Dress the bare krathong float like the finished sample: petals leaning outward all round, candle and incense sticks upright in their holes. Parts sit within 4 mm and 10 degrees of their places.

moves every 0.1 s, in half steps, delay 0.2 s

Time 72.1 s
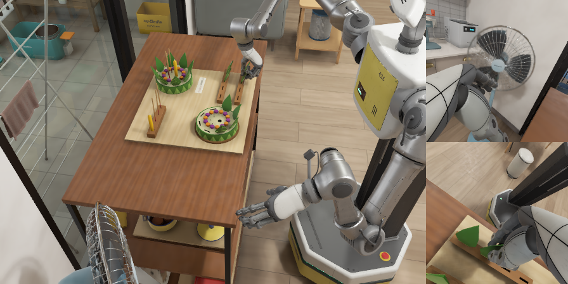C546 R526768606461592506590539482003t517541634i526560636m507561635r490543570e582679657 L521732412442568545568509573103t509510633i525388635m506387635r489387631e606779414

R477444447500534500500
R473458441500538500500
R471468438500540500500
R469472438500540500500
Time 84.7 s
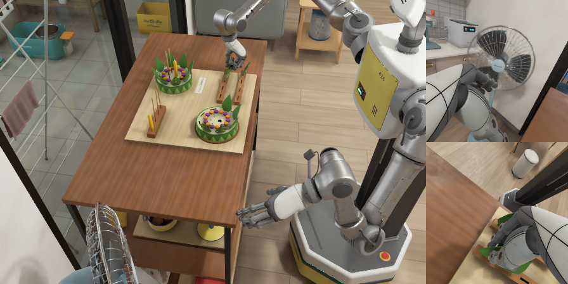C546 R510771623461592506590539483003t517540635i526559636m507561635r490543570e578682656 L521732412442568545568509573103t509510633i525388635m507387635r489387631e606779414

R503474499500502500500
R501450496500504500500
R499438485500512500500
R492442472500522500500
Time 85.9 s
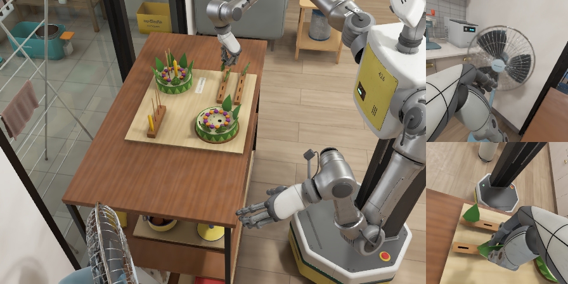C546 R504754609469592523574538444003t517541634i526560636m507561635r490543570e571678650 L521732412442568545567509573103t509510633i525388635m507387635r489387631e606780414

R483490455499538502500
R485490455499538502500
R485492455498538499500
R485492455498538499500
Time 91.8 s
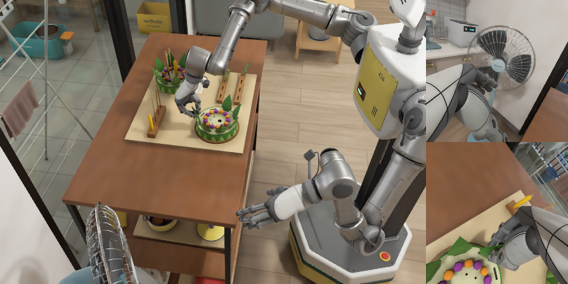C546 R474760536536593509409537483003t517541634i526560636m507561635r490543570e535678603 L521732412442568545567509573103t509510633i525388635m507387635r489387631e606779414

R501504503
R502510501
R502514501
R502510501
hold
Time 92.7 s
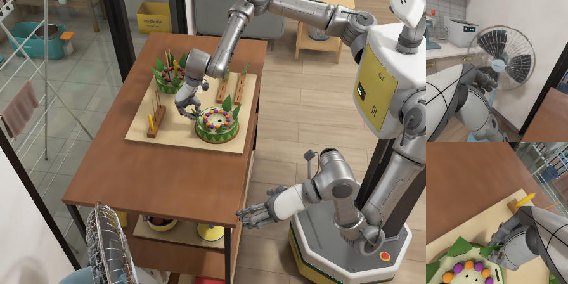C546 R474763536536593509409537483003t517541634i526560636m507561635r490543570e535680603 L521732412442568545568509573103t509510633i525388635m506387635r489387631e606779414

hold
hold
hold
R501500503
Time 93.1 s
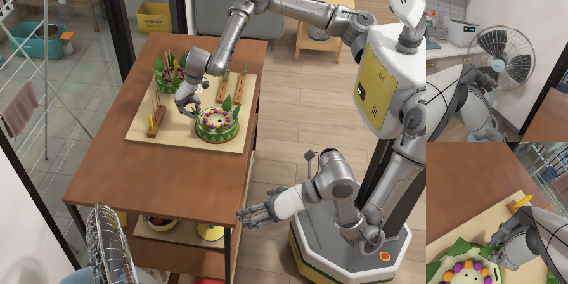C546 R474761536536593509409537483003t517541634i526560636m507561635r490543570e535679603 L521732412442568545568509573103t509510633i525388635m507387635r489387631e606779414

R501504503
R501510503
R502514501
R502510501
hold
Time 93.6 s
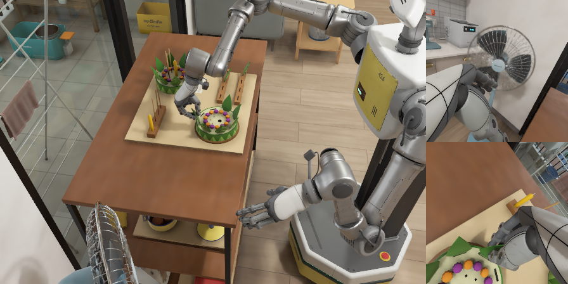C546 R474763536536593509409537483003t517541634i526560636m507561635r490543570e535680603 L521732412442568545567509573103t509510633i525388635m507387635r489387631e606779414

hold
hold
R503508503
R501516503
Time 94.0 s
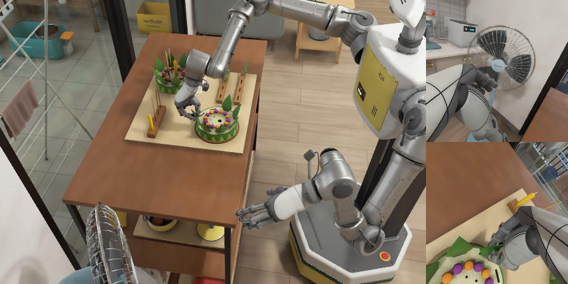C546 R474764536536593509409537483003t517541634i526560636m507561635r490543570e535680603 L521732412442568545568509573103t509510633i525388635m506387635r489387631e606779414

R502518501
R502512501
R502506501t500501500i500499500
Rt500499500i500501500m500501500
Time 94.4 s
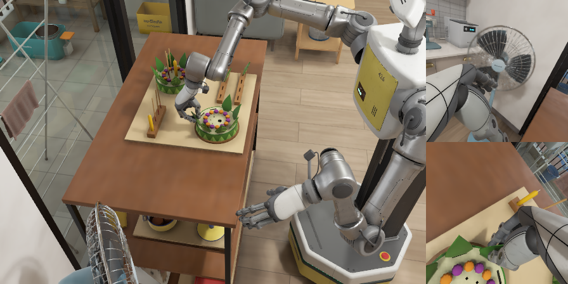C546 R474767536536593509409537483003t517541634i526559636m507561635r490543570e534682602 L521732412442568545568509573103t509510633i525388635m506387635r489387631e606779414

R502500501
Rt500499500i500502500m500502500
Rt500499500i500502500m500502500
Rt500497500i500504500m500504500
Rt499495499i500505500m500504500
Rt500497500r500500501
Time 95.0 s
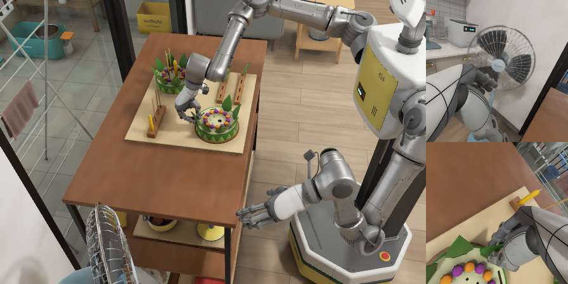C546 R474768536536593509409537483008t516538635i526562636m507563635r490543570e534683602 L521732412442568545568509573103t509510633i525388635m506387635r489387631e606779414

hold
R502494501
R494476498e498488487
R486454498500498500500
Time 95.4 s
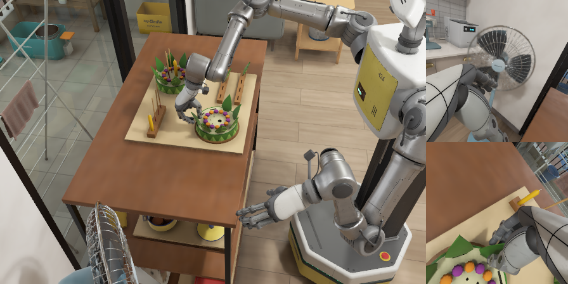C546 R474768536536593509409537483015t516535635i526566636m507566635r490543571e534683602 L521732412442568545568509573103t509510633i525388635m507387635r489387631e606779414

R484430499500494500500
R487424507500488500500
R498442518500476500500
R514470530500466500500
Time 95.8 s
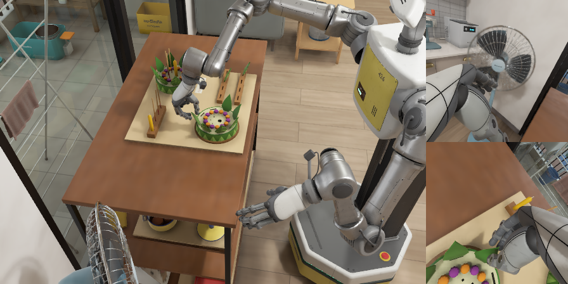C546 R471757536536593510409537481015t516535635i526566636m507566635r490543571e535677601 L521732412442568545567509573103t509510633i525388635m506387635r489387631e606779414

R522488536500462500500
R524494537500460500500e513500533
R525498535501460498500e512500529
R525498533501462498500e512502529
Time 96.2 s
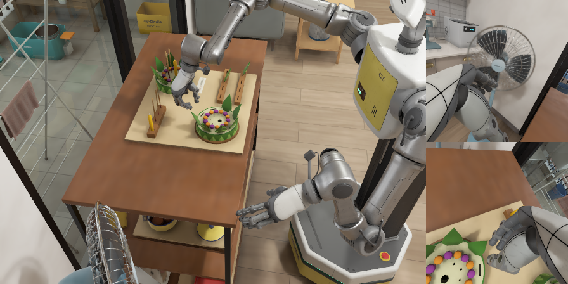C546 R473751542532593518416537460015t516535635i526566636m507566635r490543571e538676609 L521732412442568545568509573103t509510633i525388635m506387635r489387631e606779414

R525500535501462498500e512506529
R525500535499462497500
R526500536498462499500
R526498536500462500500
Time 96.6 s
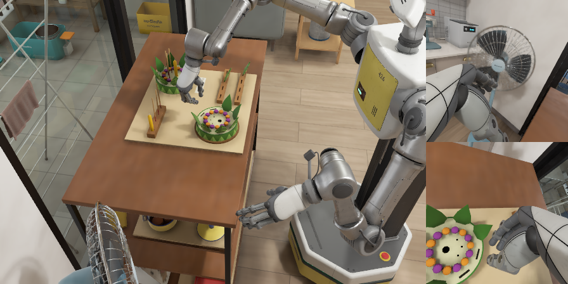C546 R478751550526593527431538438015t516535635i526566636m507566635r490543571e542676616 L521732412442568545568509573103t509510633i525388635m506387635r489387631e606780414

R526500536501460498500
R525500535501462498500
R525500535501462498500
R526500536500462500500
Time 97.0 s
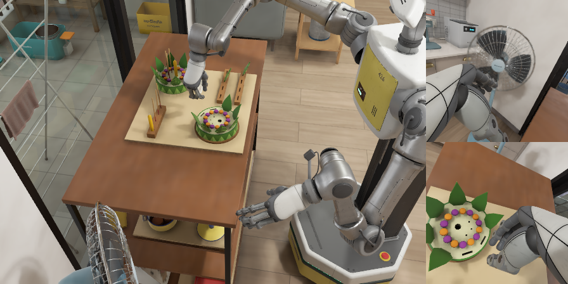C546 R482752557518593533452538421015t516535635i526566636m507566635r490543571e545677623 L521732412442568545568509573103t509510633i525388635m506387635r489387631e606779414

R526500536500462500500e514500521
R526498536501462498500
R526498536501462498500
R527498534501462498500
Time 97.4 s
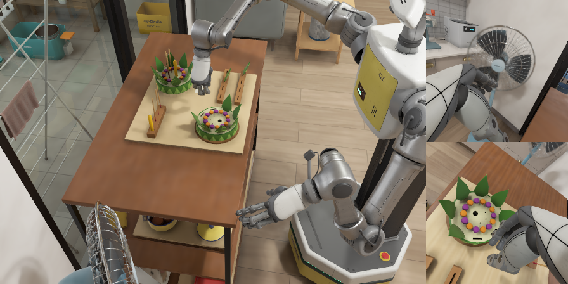C546 R487752565508593537476537411015t516535635i526566636m507566635r490543571e549677629 L521732412442568545568509573103t509510633i525388635m506387635r489387631e606780414

R526500536503462499500
R524500537502462501500
R524498537500462500500
R526498536501462498500
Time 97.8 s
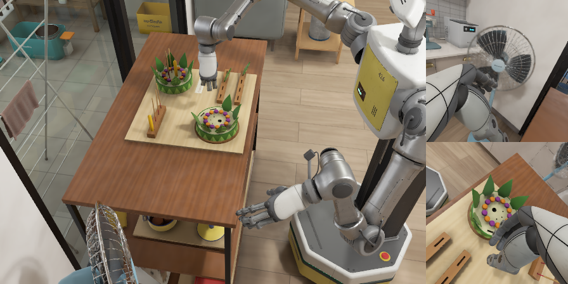C546 R492752572498592538502538408015t516535635i526566636m507566635r490543571e553678634 L521732412442568545568509573103t509510633i525388635m506387635r489387631e606779414

R526500536501462498500e514498515
R526500536500460500500
R526498536502460501500
R526498538503462499500
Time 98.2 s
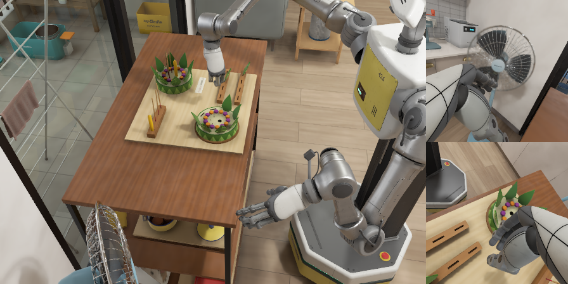C546 R496752580487592536527538412015t516535635i526566636m507566635r490543571e558678639 L521732412442568545568509573103t509510633i525388635m506387635r489387631e606779414

R526500538501462498500
R526500538501462498500
R526500538502462501500
R526498538502462501500
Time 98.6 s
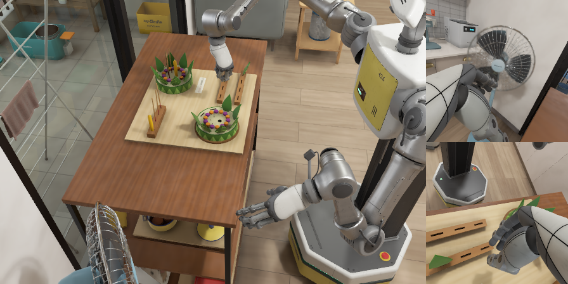C546 R501753587478592531551538423015t516535635i526566636m507566635r490543571e563678644 L521732412442568545568509573103t509510633i525388635m507387635r489387631e606779414

R526500538500462500500
R526500538501462498500e517492512
R524500537503462499500e517494512
R524498537502462501500e520498515
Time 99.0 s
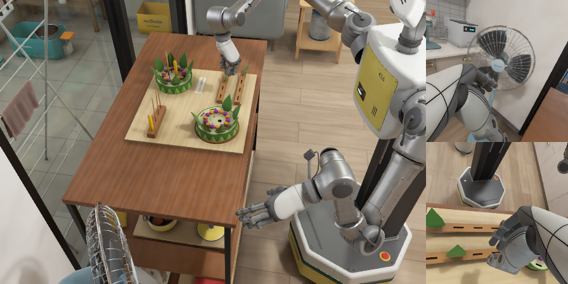C546 R506753595469592524571539441015t516535635i526566636m507566635r490543571e568677648 L521732412442568545568509573103t509510633i525388635m507387635r489387631e606779414

R524502537502462501500
R524502537502462501500
R522508536500464500500
R519516533501466498500
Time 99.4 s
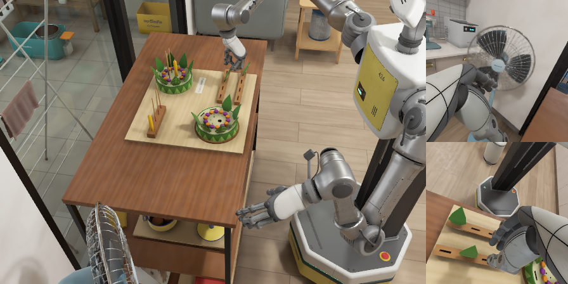C546 R510753603463592515584540463015t516535635i526566636m507566635r490543571e574677652 L521732412442568545568509573103t509510633i525388635m507387635r489387631e606779414

R511524524503476499500
R502528513502486501500
R501518504
hold
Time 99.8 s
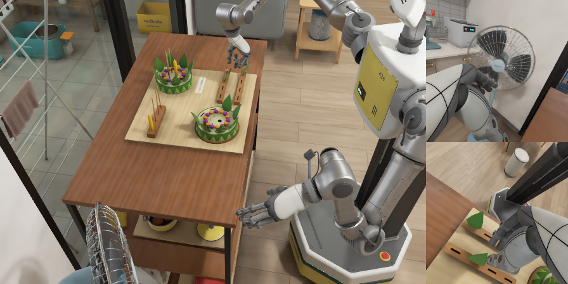C546 R513757609461592508590539482015t516535635i526566636m507566635r490543571e576678654 L521732412442568545568509573103t509510633i525388635m507387635r489387631e606779414

R503498499500500500500
hold
hold
hold
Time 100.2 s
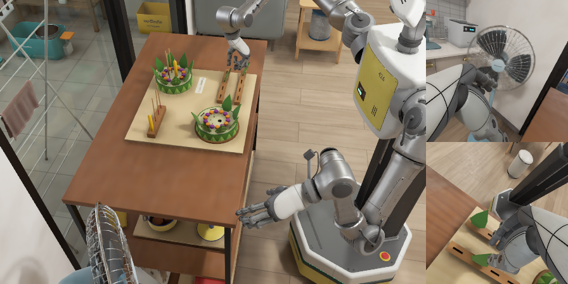C546 R513759609461592507590539483015t516535635i526566636m507566635r490543571e576679654 L521732412442568545568509573103t509510633i525388635m506387635r489387631e606779414

hold
hold
R503496497
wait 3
R496514501
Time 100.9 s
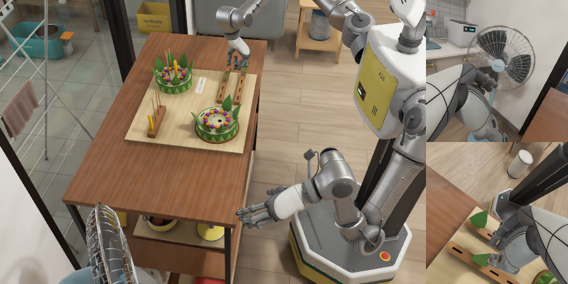C546 R513759609461592507590539483015t516535635i526566636m507566635r490543571e576679654 L521732412442568545568509573103t509510633i525388635m507387635r489387631e606779414

R489530503
R482542503
R480544502
R485538501499500502500
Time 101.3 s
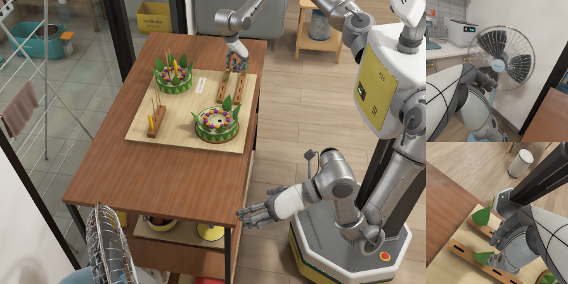C546 R510764609462592507590539483015t516535635i526566636m507566635r490543571e573681653 L521732412442568545567509573103t509510633i525388635m507387635r489387631e606779414

R491526501e484508491
R497512501
R500502500
hold
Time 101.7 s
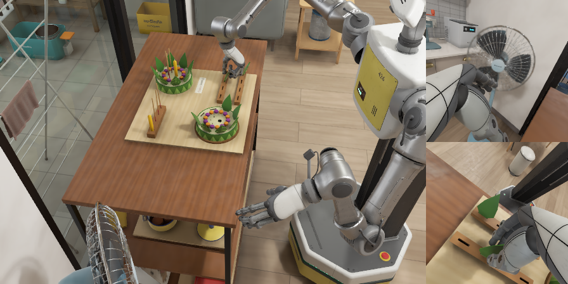C546 R507771610461592507590539483015t516535635i526566636m507566635r490543571e571683651 L521732412442568545567509573103t509510633i525388635m507387635r489387631e606779414

Rt501503500i500498500m500499501
Rt501507500i500494500m500496501
Rm499495500
Rt501506500i500494500m499494500
Rt501505500i500494500m500494500
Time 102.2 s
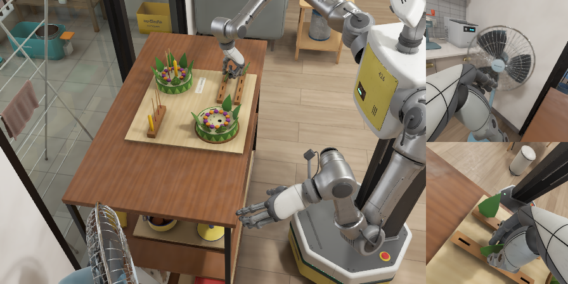C546 R507771610461592507590540483008t517539635i526563636m507564636r490543571e571683651 L521732412442568545568509573103t509510633i525388635m507387635r489387631e606779414

Rt500500499i499499500m500497500
Rt500502499i499499499m500500499
Rr500500499
hold
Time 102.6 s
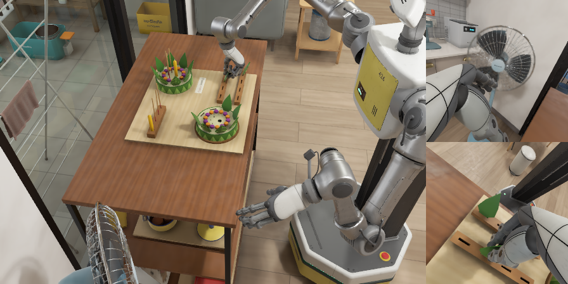C546 R507771610461592507590540483003t517540635i526559636m507560636r490543571e571683651 L521732412442568545568509573103t509510633i525388635m506387635r489387631e606779414

hold
R503474499498500499500
R503452499498502499500
R499446491500512500500
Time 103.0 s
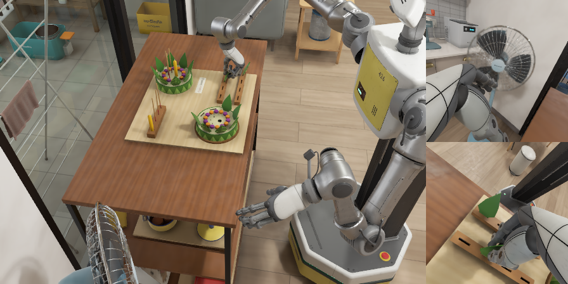C546 R507771610461592507590539483003t517541635i526560636m507561635r490543570e571683652 L521732412442568545568509573103t509510633i525388635m506387635r489387631e606779414

R495458482501524498500
R491470476501534498500
R489480476500538500500
R489486474500538500500
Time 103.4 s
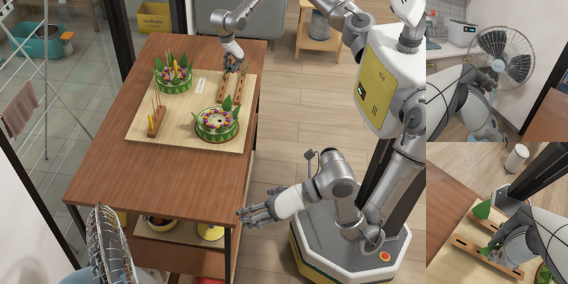C546 R506761608463592511588539472003t517541635i526560636m507561635r490543570e571680651 L521732412442568545567509573103t509510633i525388635m506387635r489387631e606779414

R491488474500538500500
R491490476500540500500
R489492476500540500500e483498486
R489492474500538500500e482494484
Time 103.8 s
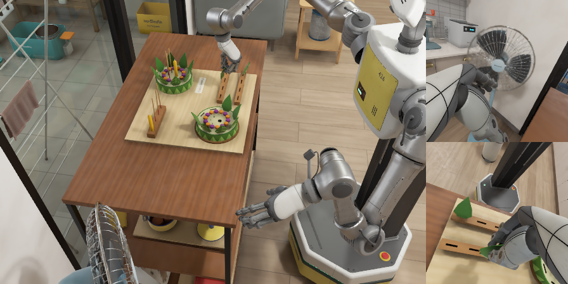C546 R504759603467592521577539449003t517541635i526560636m507561635r490543570e568680649 L521732412442568545568509573103t509510633i525388635m507387635r489387631e606779414

R489492474497538501500
R489492476497538501500
R489494476500538500500
R489494476500538500500
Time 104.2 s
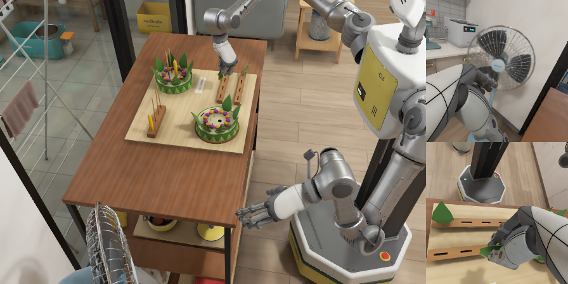C546 R501757598475592529559538429003t517541635i526560636m507561635r490543570e566679647 L521732412442568545567509573103t509510633i525388635m506387635r489387631e606779414

R489494476500538500500
R488494477500538500500
R489494476499538502500
R489494476499540502500
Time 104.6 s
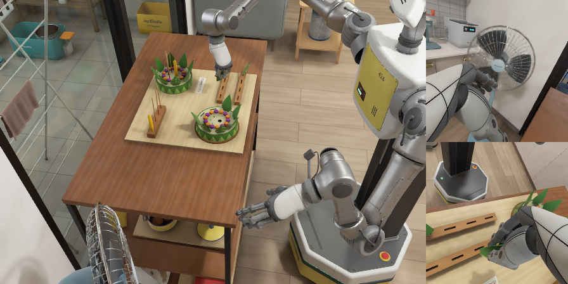C546 R499757593484592535537538415003t517541635i526560636m507561635r490543570e563679644 L521732412442568545567509573103t509510633i525388635m507387635r489387631e606779414

R490494478499540502500e487496488
R490496478498538499500e489494488
R488496477498538499500e489496488
R489496476499538502500e487498488
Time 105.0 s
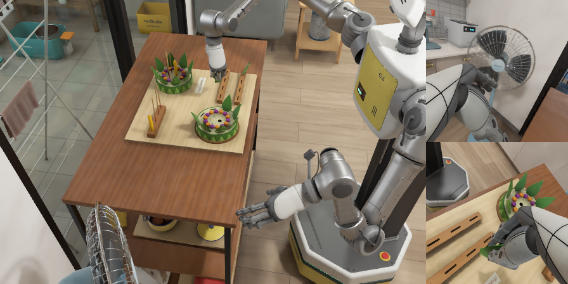C546 R497756589495592538511538408003t517541635i526560636m507561635r490543570e561678643 L521732412442568545567509573103t509510633i525388635m507387635r489387631e606779414

R488494477499538502500
R488494477500538500500
R490496478500540500500
R488496477499538502500
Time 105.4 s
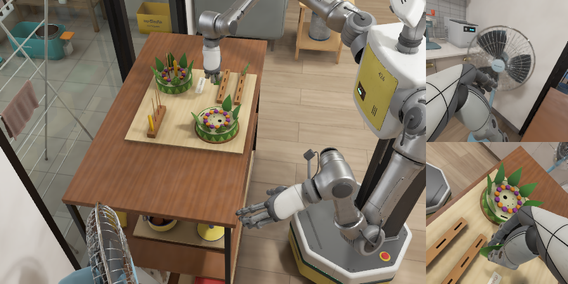C546 R494755584505593537485538409003t517541635i526560636m507561635r490543570e559678640 L521732412442568545567509573103t509510633i525388635m506387635r489387631e606779414

R488494477499538502500
R490494478500538500500
R490496478500540500500
R488496477499540502500e486494483
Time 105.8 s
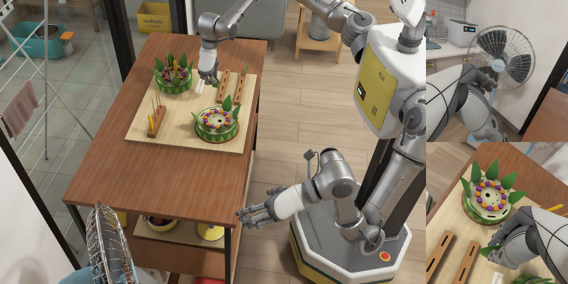C546 R491755579516593534460538416003t517541635i526560636m507561635r490543570e557678638 L521732412442568545567509573103t509510633i525388635m507387635r489387631e606779414

R488496479499538502500e488492484
R490494480499538502500
R491494481500538500500
R490494478500538500500
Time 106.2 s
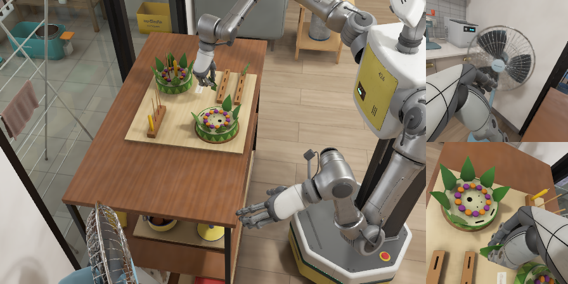C546 R489754575525593528438538431003t517541635i526560636m507561635r490543570e555676636 L521732412442568545567509573103t509510633i525388635m506387635r489387631e606779414

R490496478499538502500
R490496480499538502500
R490496480499540502500
R490496480499540502500
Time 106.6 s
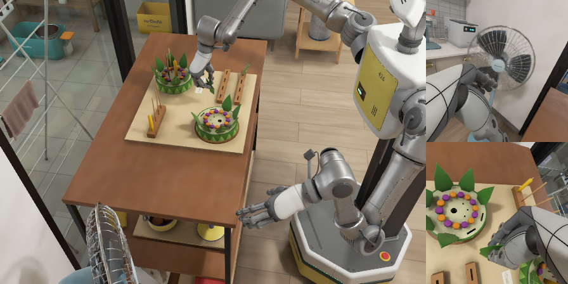C546 R487754570531593520421537451003t517541635i526560636m507561635r490543570e553676633 L521732412442568545567509573103t509510633i525388635m507387635r489387631e606779414

R491496481500538500500e483496476
R491496481500538500500e483492474
R490496478499538502500
R490496480499538502500
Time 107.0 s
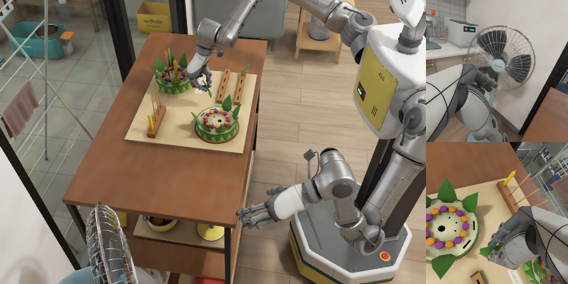C546 R484753565536593510411537475003t517541635i526560636m507561635r490543570e550675629 L521732412442568545567509573103t509510633i525388635m507387635r489387631e606779414

R491498481500540500500
R491498481502540501500
R491498481502538501500
R492500479500538500500
